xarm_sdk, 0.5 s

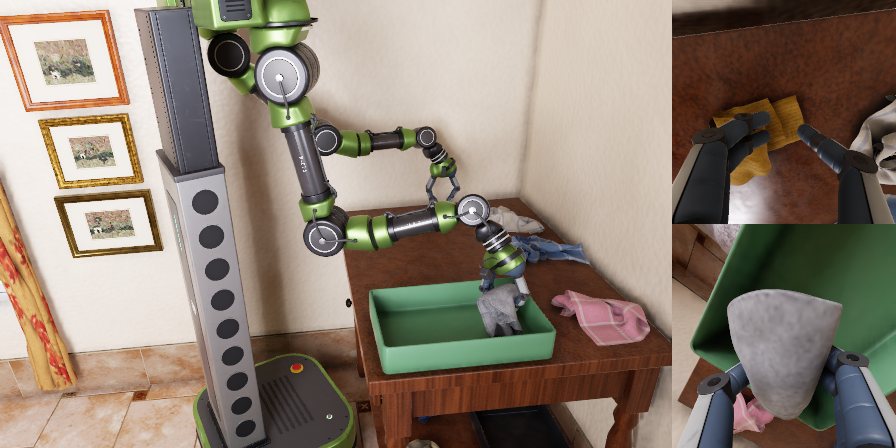R 431 -558 847, 4 -10 -99, -34 94 -11, 19, tips 0 -19 146, 12 18 147, -12 18 147. L 726 47 828, 0 0 -100, 82 -57 0, 29, tips 0 24 145, 12 -23 147, -12 -22 146. Base. Camera -327 -1252 1542, 39 81 -43, 89 -46 -5
right.set_servo_cartesian([430.7, -557.6, 847.3, -173.7, 0.0, -160.2])
right.set_gripper_position(131)
right.move_thumb(0.0, -18.6, 145.7)
right.move_index(11.5, 17.9, 146.8)
right.move_middle(-11.5, 18.1, 146.7)
left.set_servo_cartesian([726.0, 46.8, 827.8, 179.9, -0.1, 55.4])
left.set_gripper_position(197)
left.move_thumb(0.0, 23.5, 145.0)
left.move_index(11.5, -23.1, 146.8)
left.move_middle(-11.5, -22.4, 146.4)
base.move(0.0, 0.0, 0.0)

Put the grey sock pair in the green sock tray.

right.set_servo_cartesian([415.5, -533.3, 810.6, -173.8, -0.1, -157.7])
right.set_gripper_position(116)
right.move_thumb(0.0, -17.7, 145.6)
right.move_index(11.5, 17.0, 146.6)
right.move_middle(-11.5, 16.8, 146.2)
left.set_gripper_position(196)
left.move_thumb(0.0, 23.8, 145.1)
left.move_index(11.5, -22.8, 146.1)
left.move_middle(-11.5, -22.6, 146.1)
